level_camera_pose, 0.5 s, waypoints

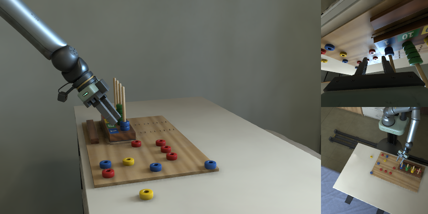R -142 279 998, 60 80 -5, 8 -1 100, 42. Base. Camera 371, 0 24 97, 100 2 0
R465570500560580495508499600042 B500500500

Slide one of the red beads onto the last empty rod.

R499580484555580476539500592042
